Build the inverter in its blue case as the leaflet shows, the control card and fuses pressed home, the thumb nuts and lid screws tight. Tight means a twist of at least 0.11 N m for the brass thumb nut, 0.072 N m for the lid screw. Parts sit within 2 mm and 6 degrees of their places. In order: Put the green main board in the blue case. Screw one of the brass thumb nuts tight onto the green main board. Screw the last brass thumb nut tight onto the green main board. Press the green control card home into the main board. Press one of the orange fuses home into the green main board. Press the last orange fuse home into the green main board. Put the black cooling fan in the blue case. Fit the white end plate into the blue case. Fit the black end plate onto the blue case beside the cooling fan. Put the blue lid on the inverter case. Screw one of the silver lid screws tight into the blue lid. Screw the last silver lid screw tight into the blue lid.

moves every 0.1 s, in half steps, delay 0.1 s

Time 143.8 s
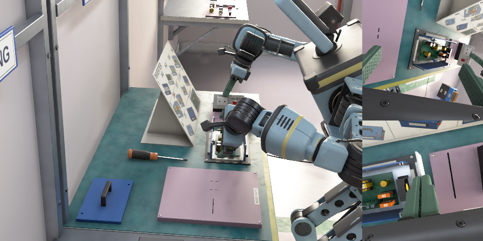C523 R545679720463593502505500600001e573642794 L536668614481565574504426567110e614646539

R496500401500502500500e447474407
R495500400e454480405
R496500398e461488400
R496498398499500502500
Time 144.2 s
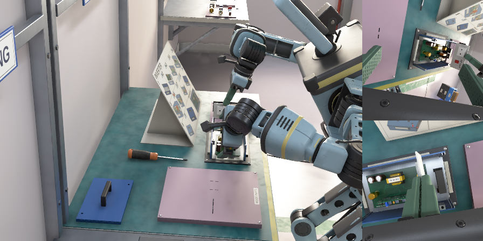C523 R544678698463593503506499600001e562637773 L536667614480565574504426567110e614646539

R496502398e476480403
R495502400e488466402
R496498401e492476406
R498498405e496490404
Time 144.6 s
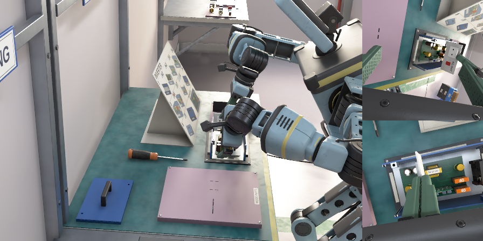C523 R543679676463593503506499600001e559633752 L536668614481565574504426567110e614646539

R496496417
R497500435
R498502465
hold
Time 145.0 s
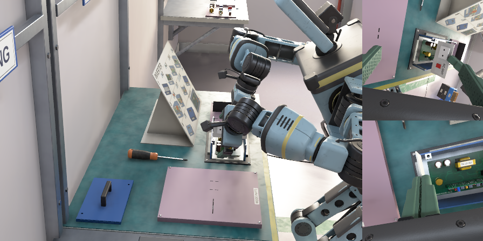C523 R542679662463593503506499600001e559632738 L536668614481565574504426567110e614646539

hold
hold
R498512499497502500500
R498524499496504502500
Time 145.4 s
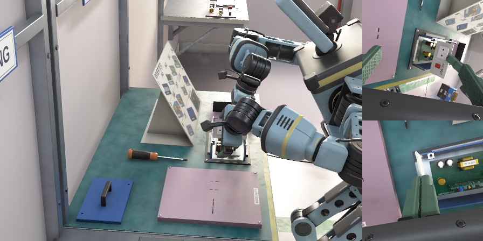C523 R542680662463593502506500600001e559633738 L536668614481565574504426567110e614646539

R497526500
R499522502
R500512500
hold
